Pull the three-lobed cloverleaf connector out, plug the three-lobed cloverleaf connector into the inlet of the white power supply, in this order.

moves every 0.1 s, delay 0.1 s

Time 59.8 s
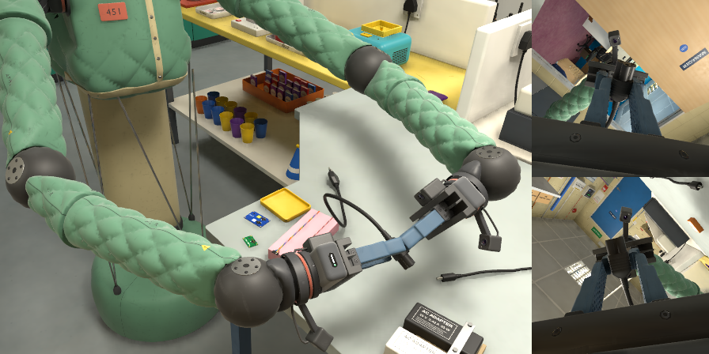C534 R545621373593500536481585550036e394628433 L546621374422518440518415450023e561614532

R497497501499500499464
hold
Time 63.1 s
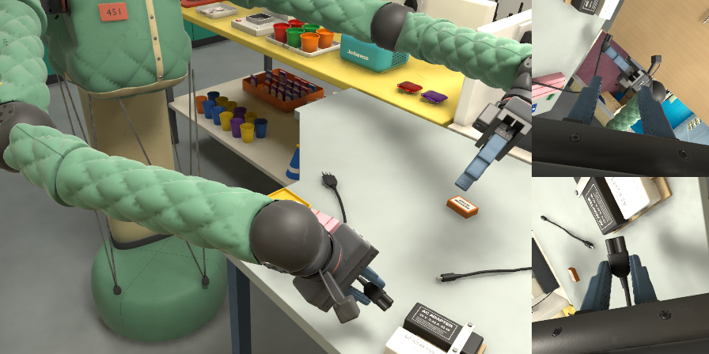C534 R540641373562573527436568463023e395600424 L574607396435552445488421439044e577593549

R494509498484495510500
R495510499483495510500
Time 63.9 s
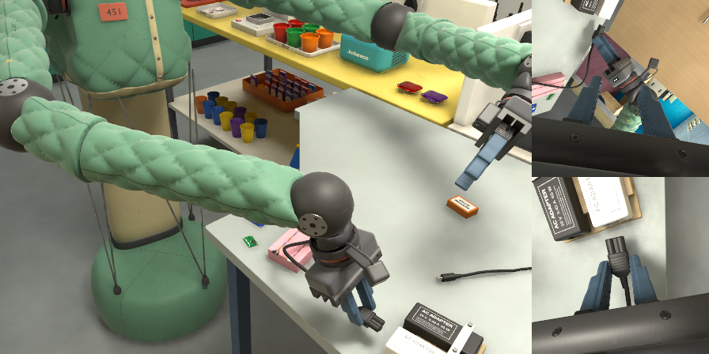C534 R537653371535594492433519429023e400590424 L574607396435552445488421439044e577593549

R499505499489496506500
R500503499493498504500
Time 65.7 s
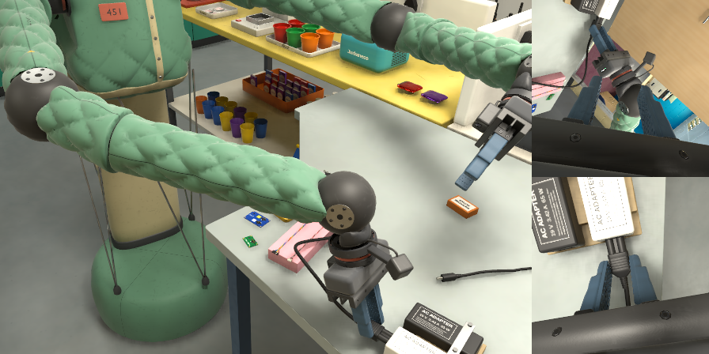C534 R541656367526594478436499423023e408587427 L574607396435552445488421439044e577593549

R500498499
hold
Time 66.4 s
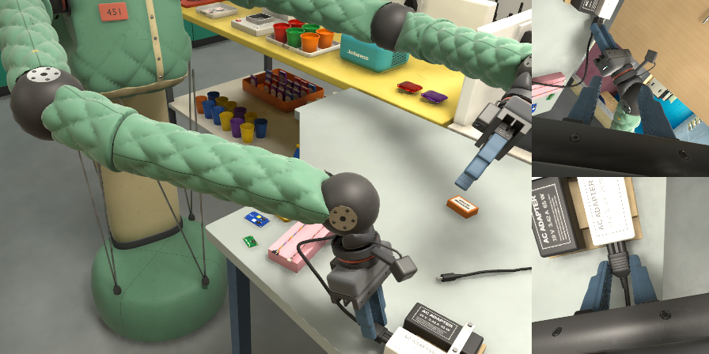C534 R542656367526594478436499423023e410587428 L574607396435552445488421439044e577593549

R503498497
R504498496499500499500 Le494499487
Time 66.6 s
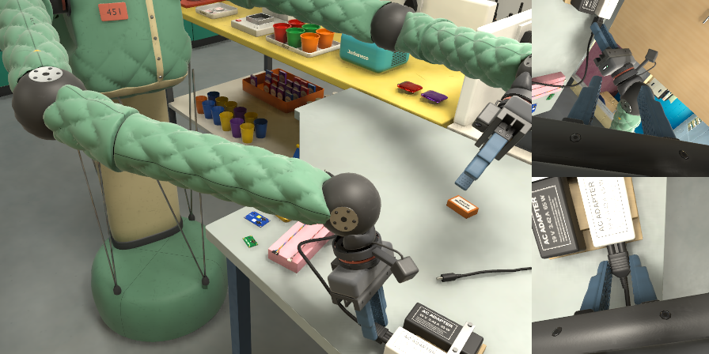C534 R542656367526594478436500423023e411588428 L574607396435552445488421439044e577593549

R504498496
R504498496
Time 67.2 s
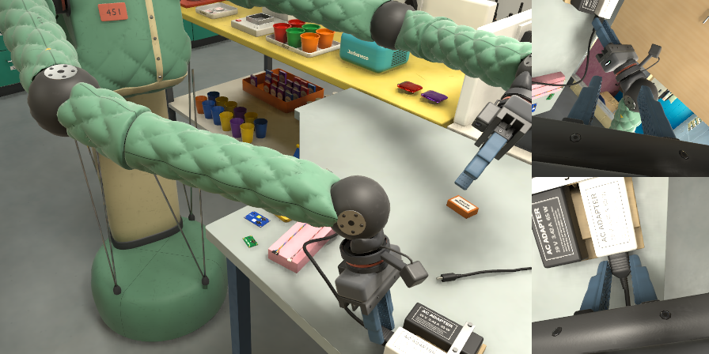C534 R544656365525595479436499423023e416588431 L574607396435552445488421439044e577592548

hold
L499499500
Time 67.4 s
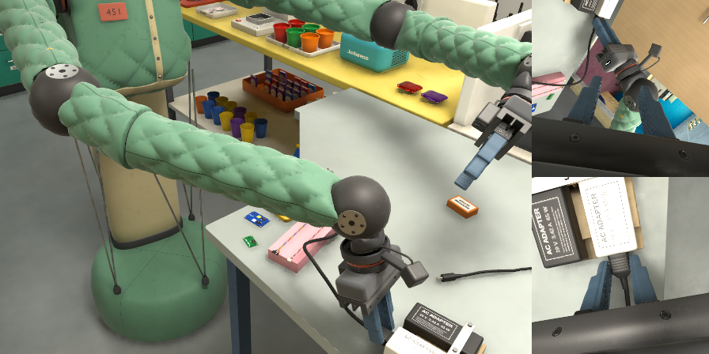C534 R544656365525595479436499423023e416588431 L574607396435552445488421439044e577592548

R503498497
R502498498
R500498499
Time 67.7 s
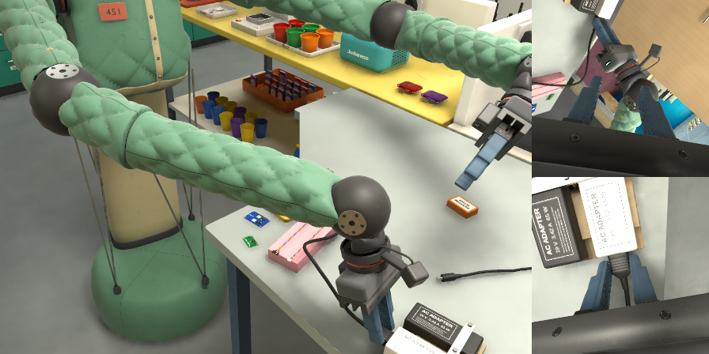C534 R544656365525595479436499423023e416588431 L574607396435552445488421439044e577592548

R498497501
R497497502
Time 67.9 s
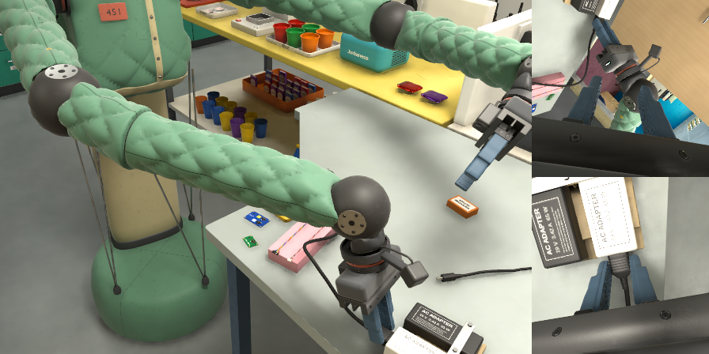C534 R544656365525594479436499423023e415588431 L574607395435552445488421439044e577592548

hold
L498496502
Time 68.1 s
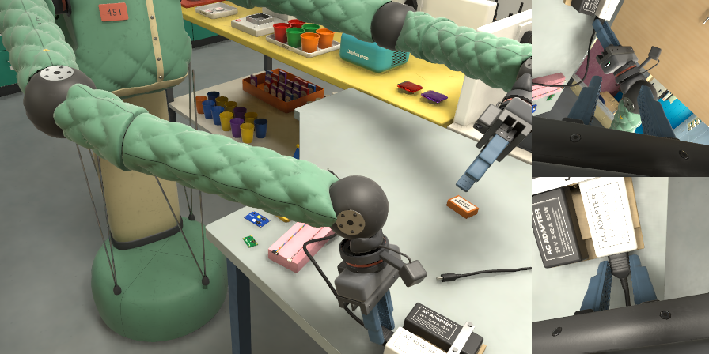C534 R544656365526594478436499423023e414588430 L575607395435552445488422439044e577592548

R498497502
hold
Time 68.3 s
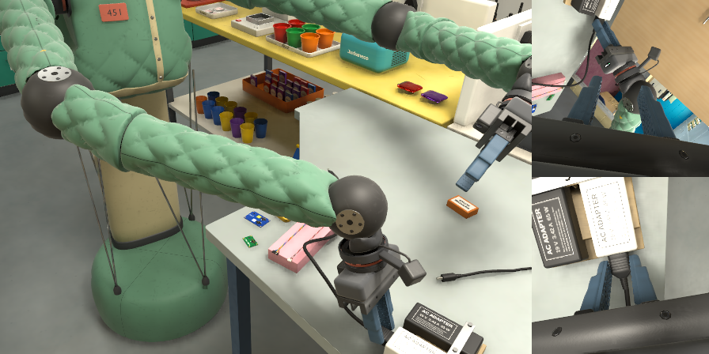C534 R544656365526594477436499423023e413588429 L575607395435552445488422439044e577592549

hold
hold
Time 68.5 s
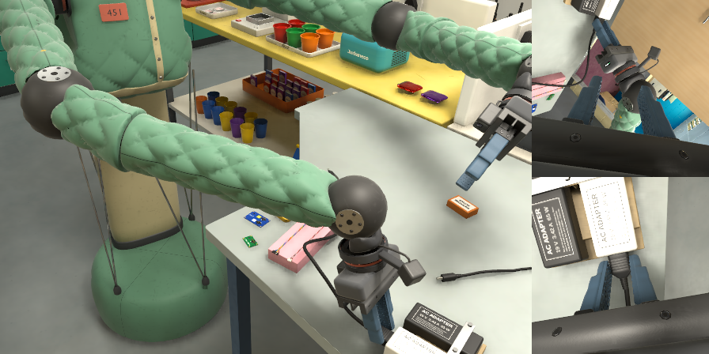C534 R544656365526594477436499423023e413588429 L575607396435552445488421439044e577592549

R497497502 L497498501
hold
hold
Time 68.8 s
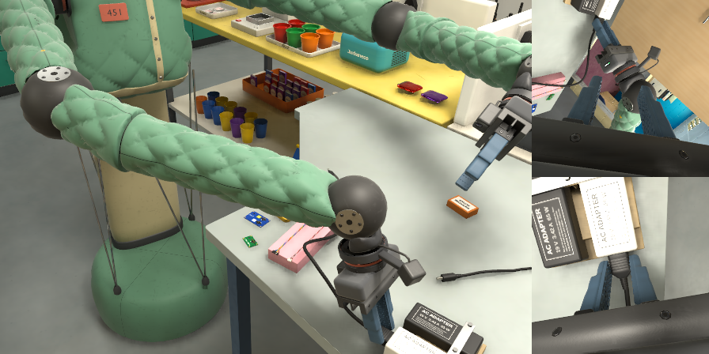C534 R544656365526594477436499423023e413588429 L574607396435552445488421439044e577592549

hold
R497497502500500500527
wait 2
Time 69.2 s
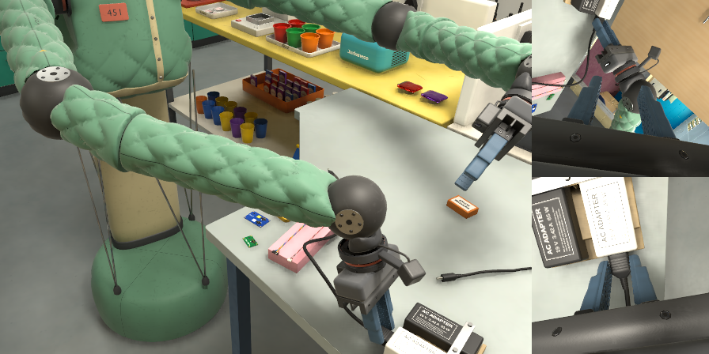C534 R544656365527594477436499423023e413588429 L574607396435552445488421439044e577592549

hold
L499498500
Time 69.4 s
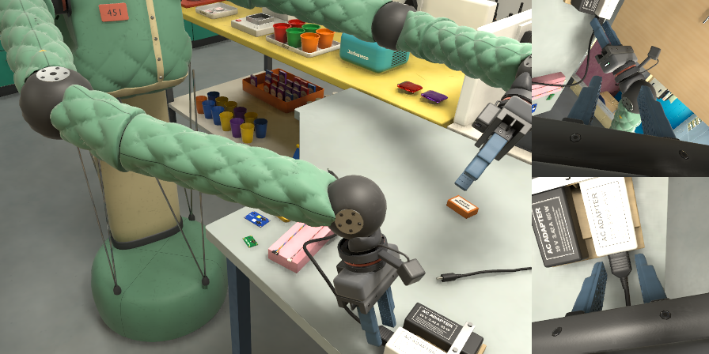C534 R544656365526594477436499423046e412588429 L574607396435552445488421439044e577592549

hold
R498495501
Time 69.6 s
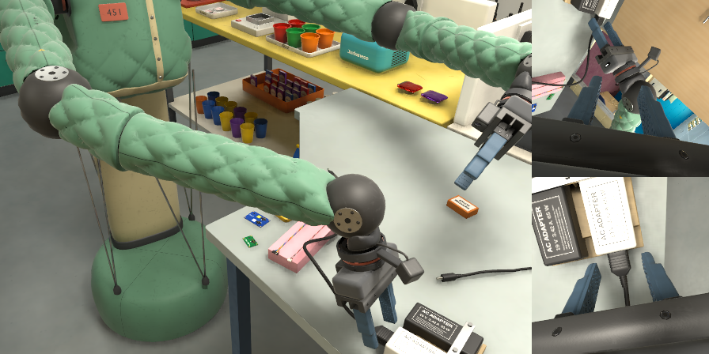C534 R544656365526594477436499423050e412588429 L574607396435552445488421439044e577592549

R497486502
R496473503
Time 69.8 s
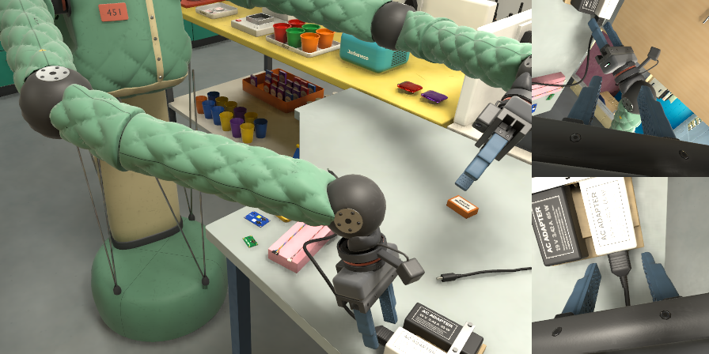C534 R544656365526594477436499423050e412587429 L574607395435552445488421439044e577592549

R494462505
R491456506
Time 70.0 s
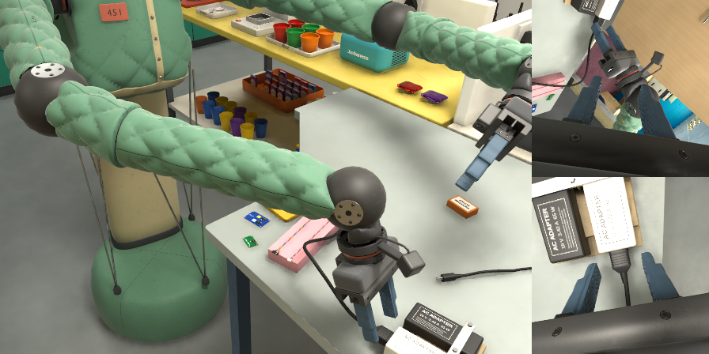C534 R543651366526594477436499423050e411585428 L575607395435552445488421439044e577592549

R490456508
R490459507
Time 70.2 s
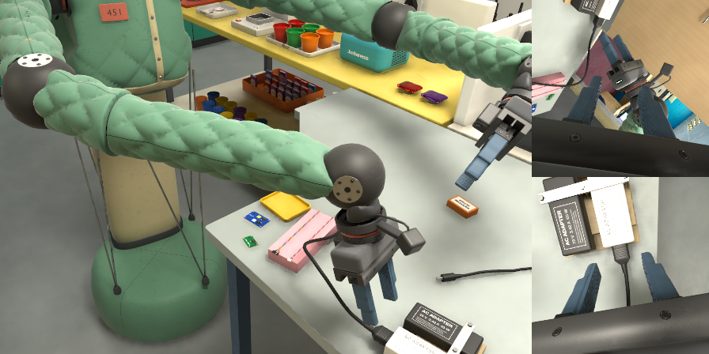C534 R542642367526594477436499423050e408580426 L574607396435552445488421439044e577592549

R493469506
R494479503
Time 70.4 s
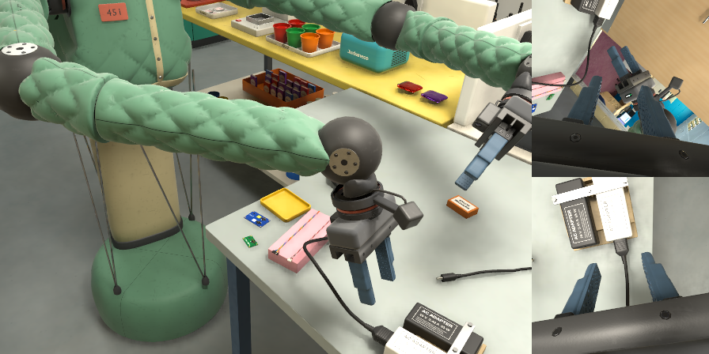C534 R540636368527594477436499423050e405576424 L574607396435552445488421439044e577592549

R497490503
hold
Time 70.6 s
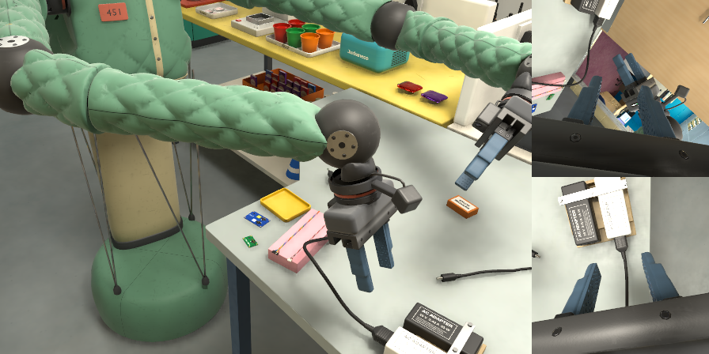C534 R539629369526594477436499423050e403573424 L574607396435552445488421439044e577592549

hold
hold
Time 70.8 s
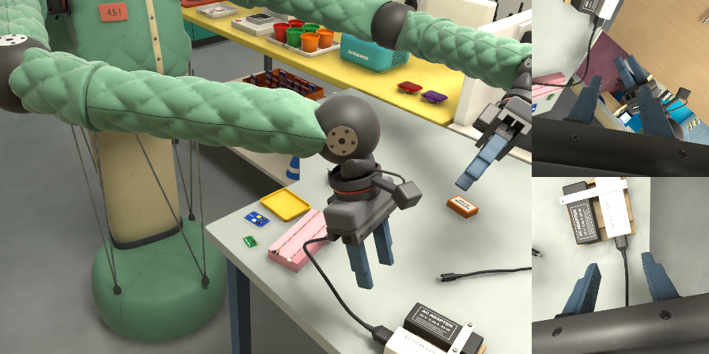C534 R539629369526594477436499423050e403573424 L574607395435552445488421439044e577592549

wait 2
R497497501
R497496501
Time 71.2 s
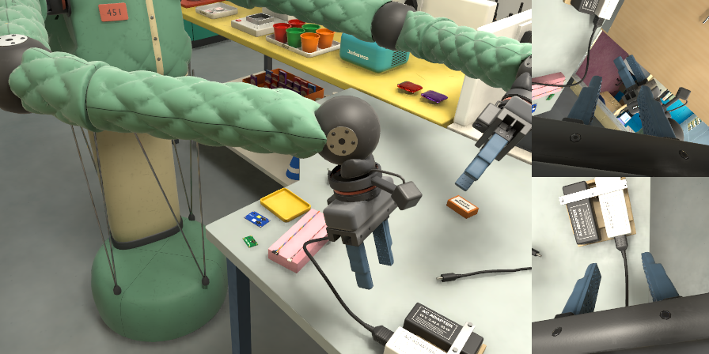C534 R539629369526594477436499423050e403573424 L574607395435552445488421439044e577592549

hold
hold
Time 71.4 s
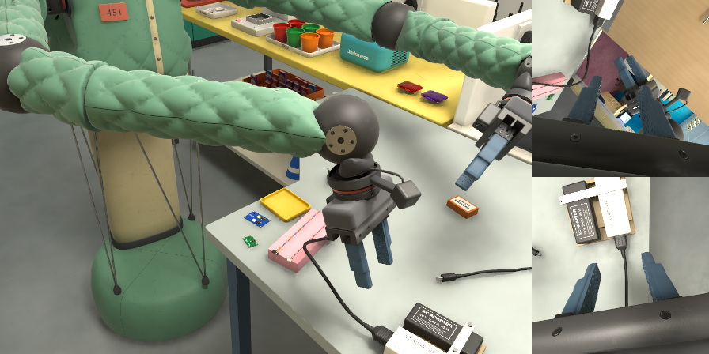C534 R539628369526594477436499423050e402573424 L574607395435552445488421439044e577592549

R498498501
hold
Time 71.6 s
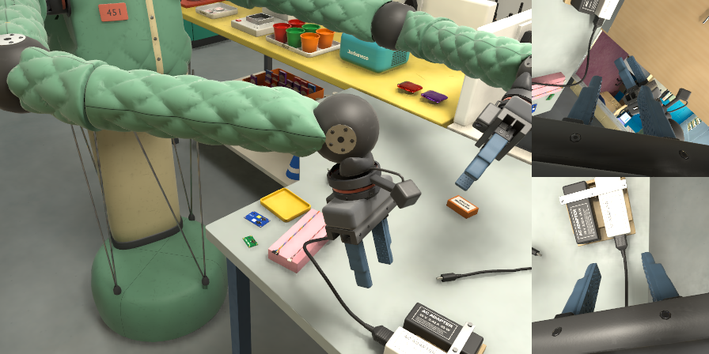C534 R539628369526594477436499423050e402573424 L574607396435552445488421439044e577592549

hold
hold
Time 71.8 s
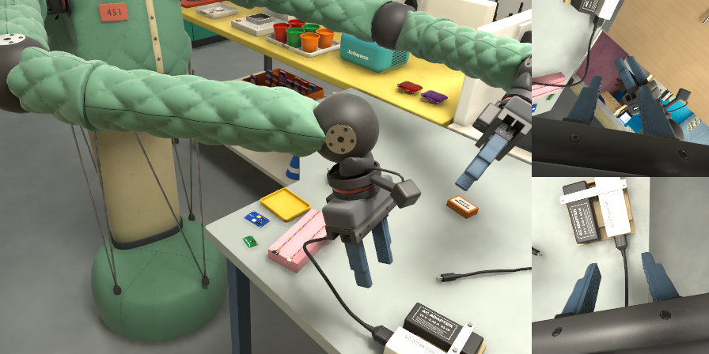C534 R539628369526594477436499423050e402573423 L575607396435552445488421439044e577592549

hold
hold
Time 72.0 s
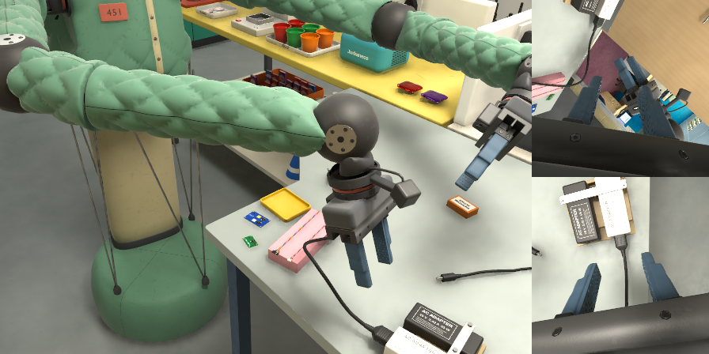C534 R539628369526594477436499423050e402573423 L575607395435552445488421439044e577592549

hold
hold
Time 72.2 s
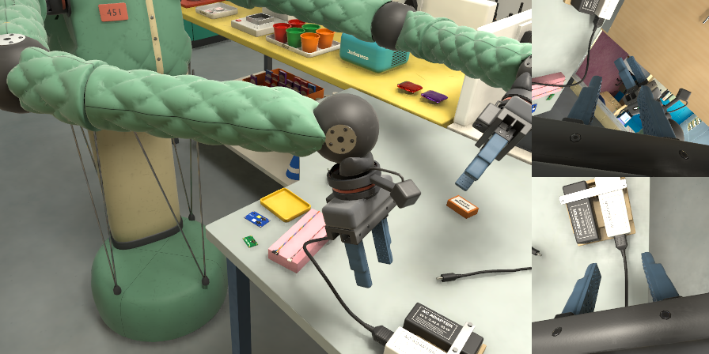C534 R539628369526594477436499423050e402573423 L574607395435552445488421439044e577592549

done
